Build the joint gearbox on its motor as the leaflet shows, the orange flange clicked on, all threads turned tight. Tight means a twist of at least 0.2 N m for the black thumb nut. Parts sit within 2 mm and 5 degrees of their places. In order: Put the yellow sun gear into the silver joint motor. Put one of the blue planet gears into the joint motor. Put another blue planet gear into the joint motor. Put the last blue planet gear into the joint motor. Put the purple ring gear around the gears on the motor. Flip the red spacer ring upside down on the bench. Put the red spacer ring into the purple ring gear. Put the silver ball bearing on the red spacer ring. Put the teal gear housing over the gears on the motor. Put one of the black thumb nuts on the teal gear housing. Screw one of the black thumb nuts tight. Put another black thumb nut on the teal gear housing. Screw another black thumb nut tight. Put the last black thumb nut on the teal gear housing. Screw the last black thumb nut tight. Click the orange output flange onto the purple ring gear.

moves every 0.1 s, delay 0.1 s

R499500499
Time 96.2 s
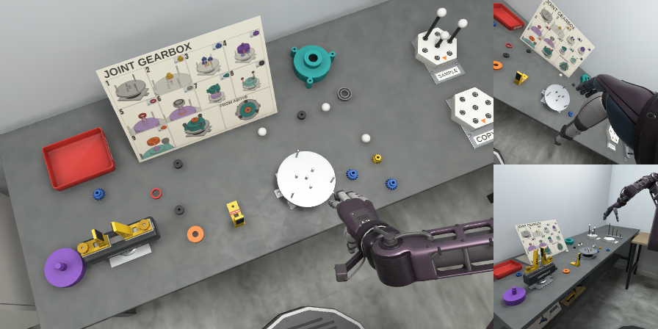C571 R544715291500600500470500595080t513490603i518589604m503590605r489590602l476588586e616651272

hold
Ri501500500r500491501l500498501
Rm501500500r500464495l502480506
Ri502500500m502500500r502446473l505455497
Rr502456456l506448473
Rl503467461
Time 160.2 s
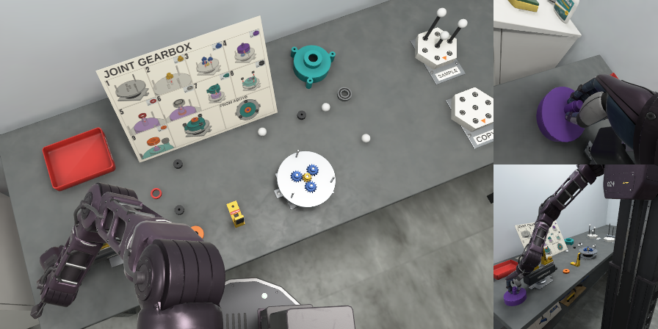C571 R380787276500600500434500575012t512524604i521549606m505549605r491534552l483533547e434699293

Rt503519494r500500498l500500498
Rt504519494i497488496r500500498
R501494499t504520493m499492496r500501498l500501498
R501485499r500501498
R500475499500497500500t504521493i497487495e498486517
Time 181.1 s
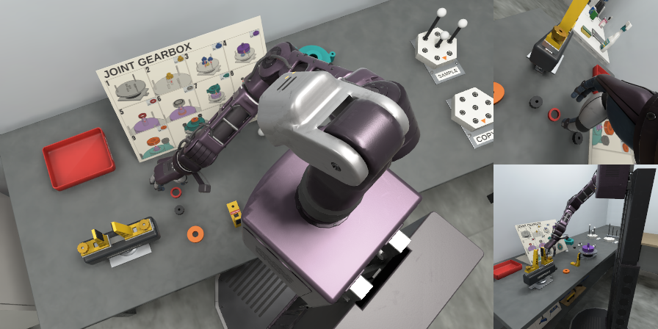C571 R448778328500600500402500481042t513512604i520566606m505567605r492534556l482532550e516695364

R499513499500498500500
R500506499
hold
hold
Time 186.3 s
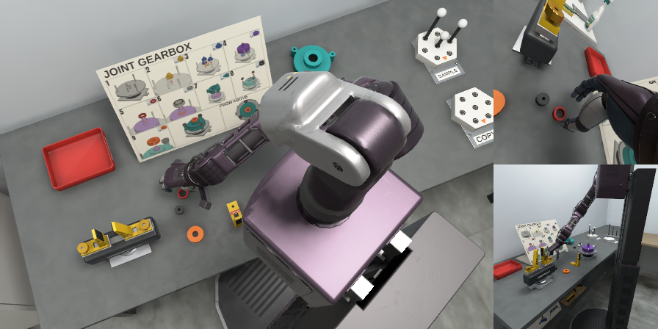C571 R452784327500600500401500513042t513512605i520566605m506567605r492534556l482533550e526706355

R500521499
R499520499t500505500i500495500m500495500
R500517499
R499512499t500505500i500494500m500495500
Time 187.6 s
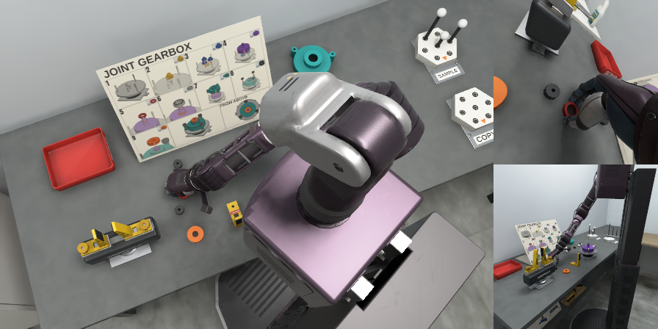C571 R452794327500600500401500512025t512517605i520554606m506556605r492534556l482533550e524710348

R500501500t501513497i499494498l501500498
R499498499t501511498r500500498l501500498
R499495499r500500498e498496505
R499492499t501510498i499494499r500500498l500500498e499495508
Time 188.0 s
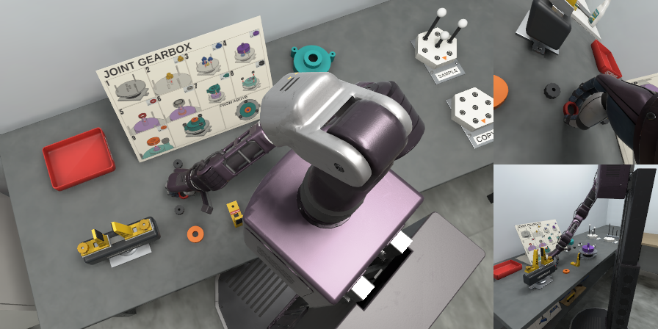C571 R453794327500600500401500513023t512519604i520555605m505556605r492534553l483533547e524710348

R500490499m501496499r500500498l500500498
R500489499t501509498i499495499r500500498
R499488500r500500498l500501498
R499488499r500501498
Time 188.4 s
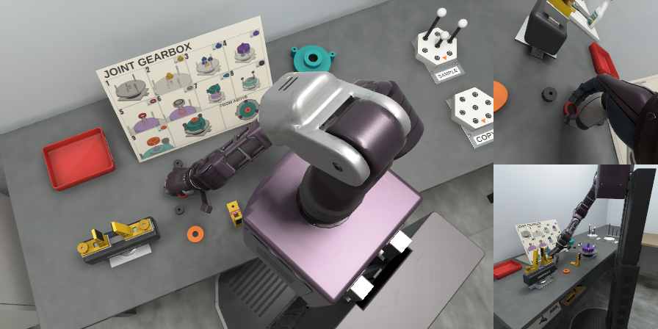C571 R452791327500600500401500513023t512519604i520555606m505556605r492534550l482533545e524709351

R500491499
R500495499l500501499
Rr500501499
Rl500501500
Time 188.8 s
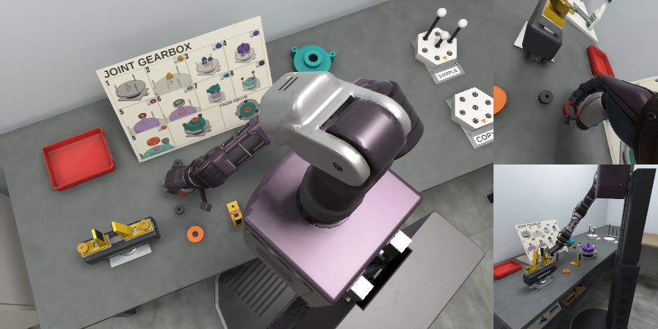C571 R452787327500600500401500512023t512519604i520555606m506556605r492534548l482534544e525707353

hold
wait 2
R505492500500504500500
R511484501500509500500
R522481501500511500500
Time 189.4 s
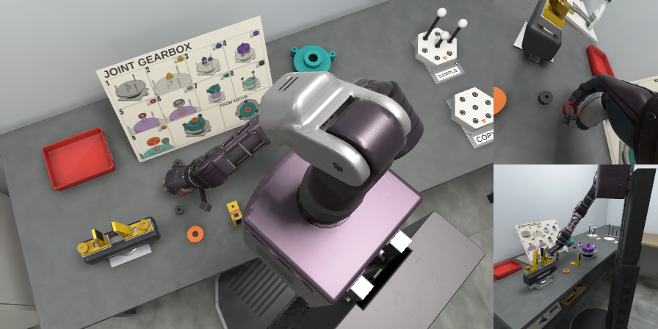C571 R453786327500600500401500514023t512519604i520555606m506556605r492535548l482535544e526707354

R532483502500511501500
R543484503500511501500
R549486503500511500500e545496509
R553486503500510500500e547493509
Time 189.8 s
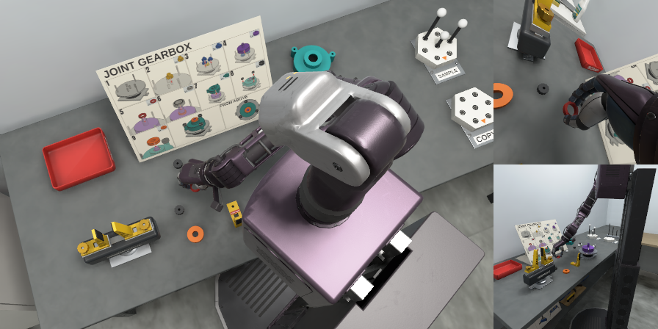C571 R465779329499600500404499529023t512519604i520555606m506556605r492535548l482535544e539708357

R554486504500510500500e548491507
R554487504500511500500e548489504
R554487504500511501500e546486503
R555487504500511501500
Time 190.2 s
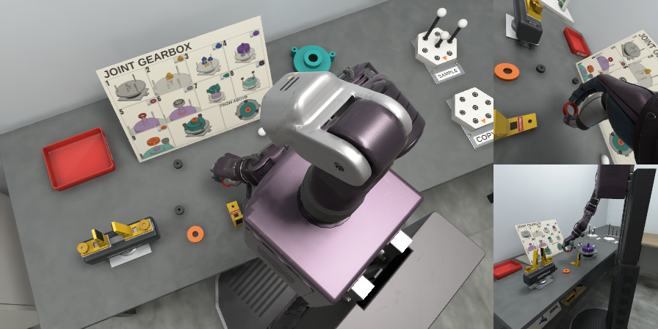C571 R486773331498600500410499543023t512519604i520555606m506556605r492535548l482535544e558704360

R554487503500511500500
R555486504500511500500
R554486504500510500500
R553487504500511500500
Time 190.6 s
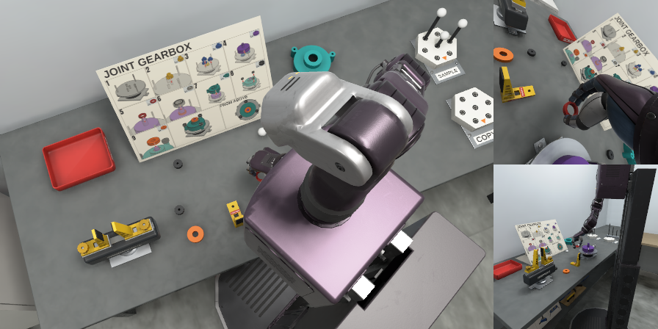C571 R508767333497600500417498556023t512519604i520555606m506556605r492535548l482535544e576697361

R551487504501511500500
R546489503501511500500e524474502
R539491502500510500500
R526499502500508500500
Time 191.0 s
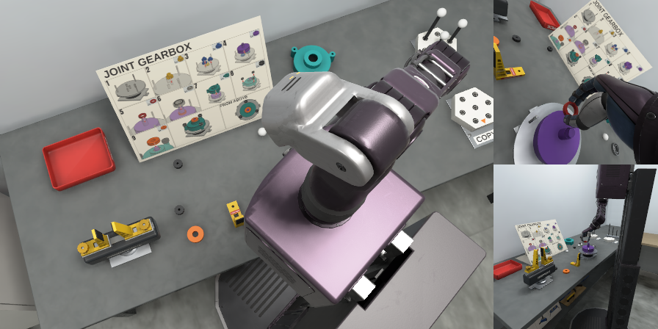C571 R528762335497600501427497568023t512519604i520555606m506556605r492535548l482535544e589686361

R514507501500505500500
R505507500
hold
R499501500
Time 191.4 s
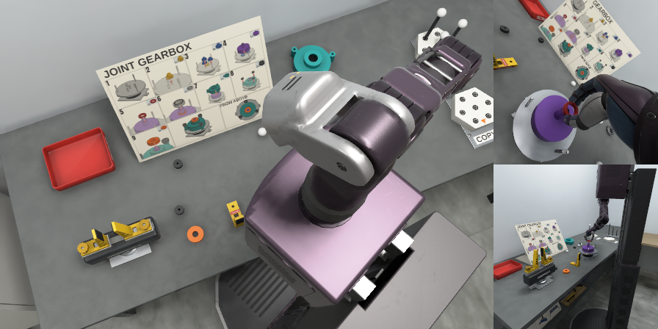C571 R536763336496600501432497574023t512519604i520555606m506556605r492535548l482535544e592683361

hold
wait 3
R497500500t500509499i500495499
hold
hold
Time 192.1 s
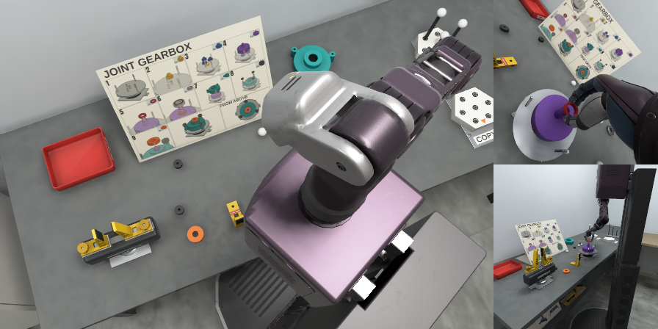C571 R536763336497600501432497573023t512519604i520554606m506556605r492535548l482535544e592683360

hold
R498505501
R497511501
R498512501
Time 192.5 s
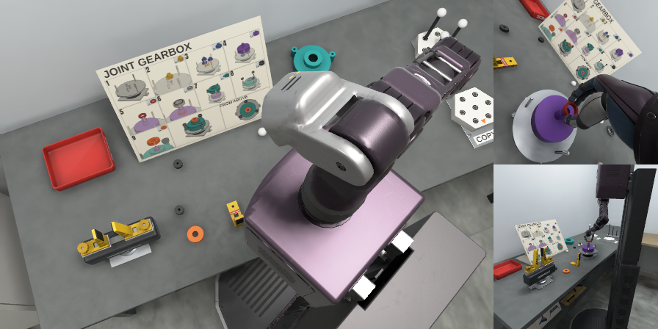C571 R536764336497600501432497573023t511519605i521554606m506556605r492535548l482535544e591684360

R499509500
R499506500
hold
R499502499t502509498m499496498
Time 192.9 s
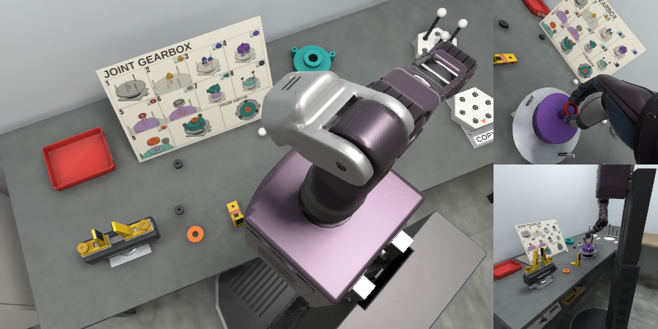C571 R535768336496600501432497573023t511519605i521554606m506556605r492535548l482535544e590686359

R498501499
R499501499
hold
hold
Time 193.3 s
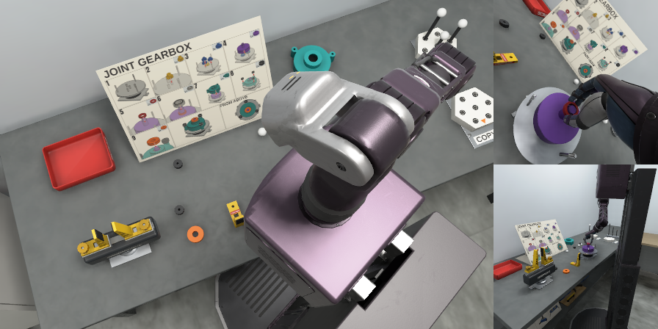C571 R535768336497600501432497574023t512519605i521554606m505556605r492535548l482535544e590686359

R500501500
hold
hold
R499502500
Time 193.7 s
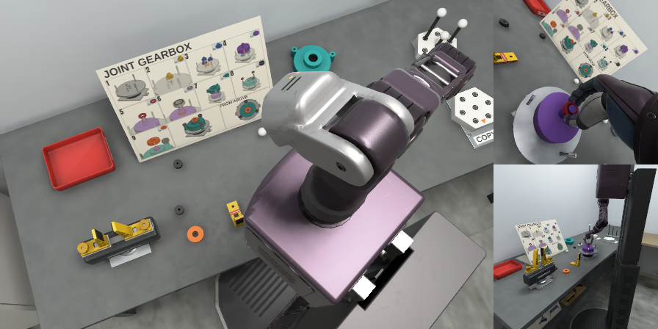C571 R535769336497600501432497573023t512519605i521554606m505556605r492535548l482535544e590686359

R498504500
R498504500
hold
hold
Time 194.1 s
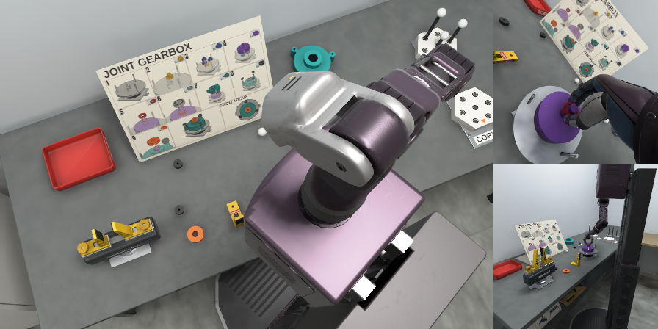C571 R535770336497600501432497573023t512519605i521554606m505556605r492535548l482535544e590687359

hold
R499504500
R499508500
R499509499
R499508499
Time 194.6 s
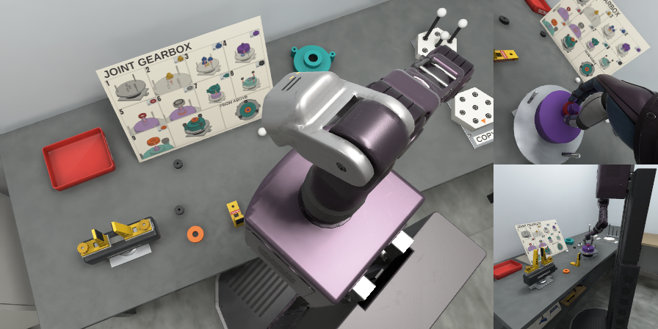C571 R535771336496600501432497573023t512519605i521554606m505555605r492535548l482535544e590688358

R499506498
R499504498m500497499
R499503498
R499502499
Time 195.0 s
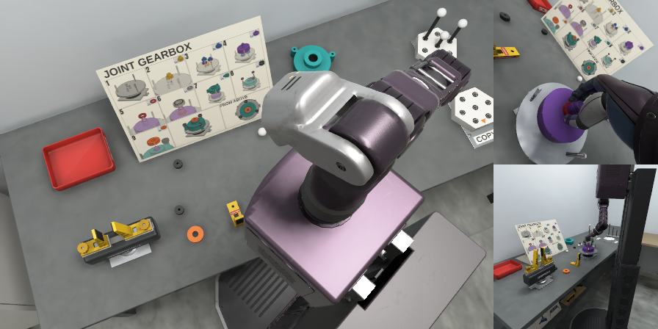C571 R535774336497600501432497573023t512519605i521554606m505556605r492535548l482535544e589689357

hold
R499501500
hold
hold
Rt500507499i499496499m500498500
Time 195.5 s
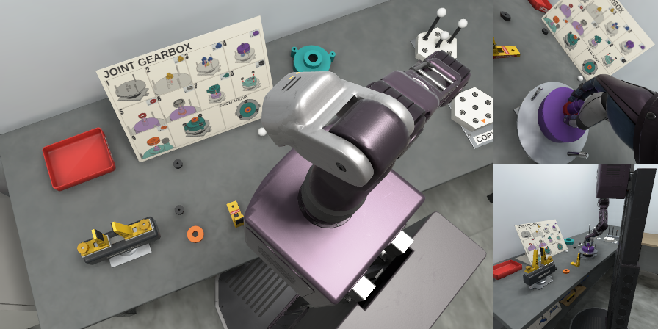C571 R535775336497600501432497573023t512519605i521554606m505556605r492535548l482535544e589690357

R499500500t500502500i500499500m500499500
Rt500499500i500501500m500501500
Rt500497500i500503500m500503500
Rt500495500i500505500m500505500
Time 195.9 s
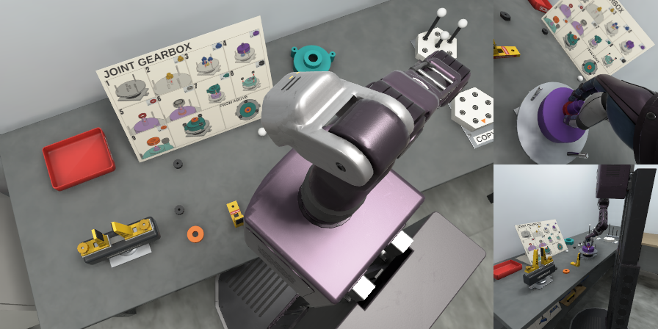C571 R535775336497600501432497573025t512518605i521556606m505557605r492535548l482535544e589690357

Rt500492500i499511499m500508500r500498502l500500502
Ri499508500m500505500r500499505l500500503
Rt501494500m500503500l500498504
Ri500501500r500500503l500499502
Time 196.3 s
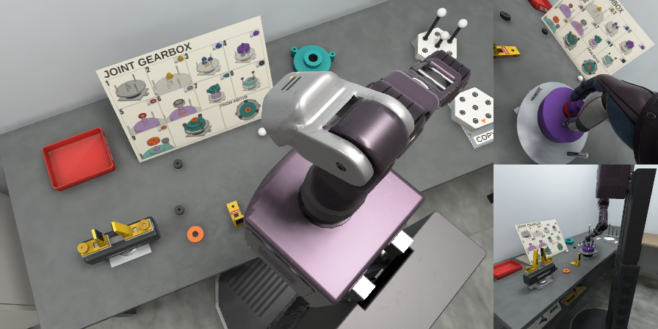C571 R536775336497600501432497573040t512512605i520565606m505564605r492534551l482535546e589690357

Ri500499500r500500502l500500501
R499498500l500500501
R499490500r500500503l501499503
R499481500500501500500t500495500i500507500m500508500
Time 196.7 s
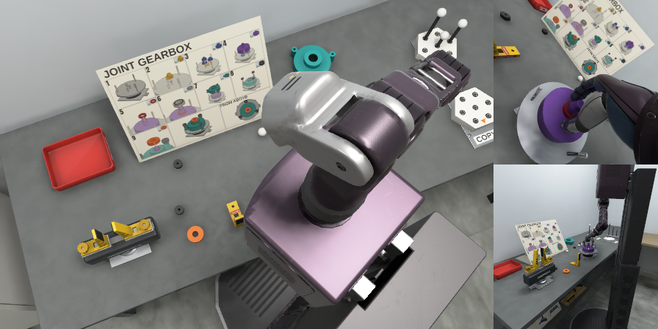C571 R536774336497600501432497573042t513509605i520565606m505564605r492534553l482534548e589689357

R501475504500504500500t500496500i500508500l500500501
R505476512500508499500t500497500
R511487527500511499500
R518498540500512499500e504476515
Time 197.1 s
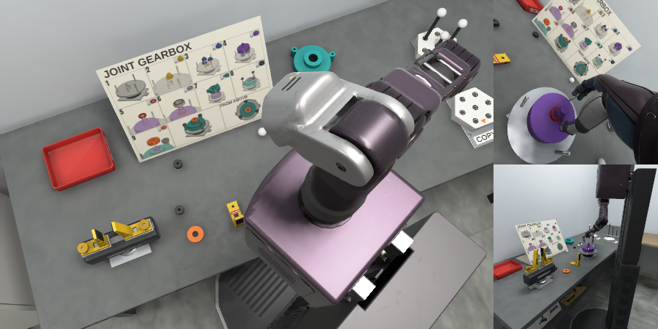C571 R537765339497600501438498578053t513506605i520572606m505572605r492534556l482533550e592684360

R522505548500512500500e503474516
R523506551500512500500
R523505552500512499500t500501500
R523505550500512499500
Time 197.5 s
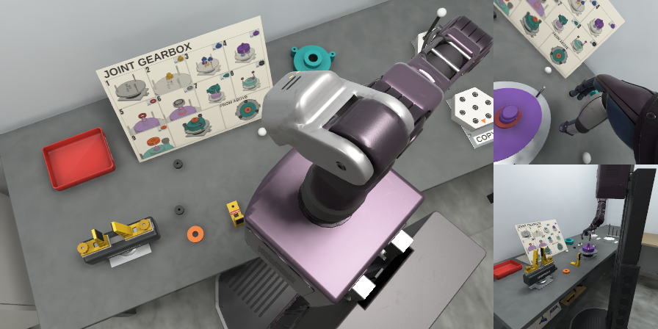C571 R546767359498600501452498588054t513505605i520572606m505572605r492534556l482533549e593675365

R523505550500512499500
R523505550500512499500
R523505551500513499500
R522506550500513499500
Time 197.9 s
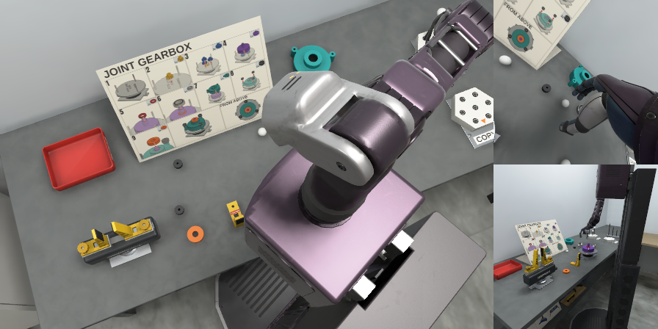C571 R555769379499600501467499594053t513506605i520573606m505572605r492534556l482533549e594667368

R522508549500512499500
R521510547500512500500
R518516539500512500500
R513521529500512499500
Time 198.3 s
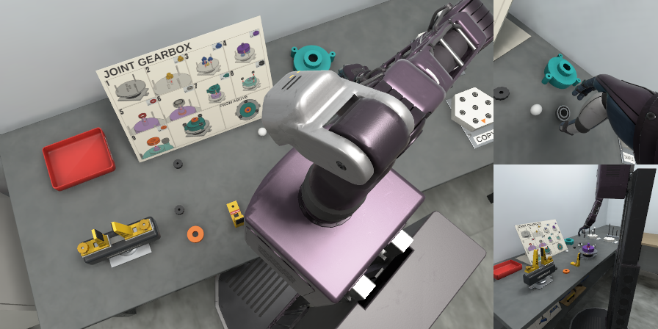C571 R564773399499600500484500599053t513506605i520573606m505572605r492534556l482533549e593667369

R506523516500509499500
R502521506500506499500e489521498
R500514500
hold
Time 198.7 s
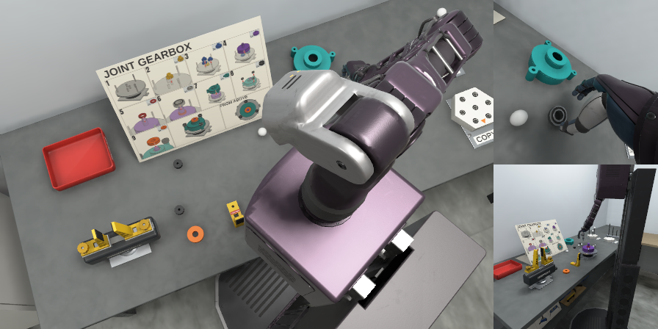C571 R567782405500600499495501600053t513506605i520573606m505572605r492534556l482533549e589675368

hold
hold
R500508498
R500516497
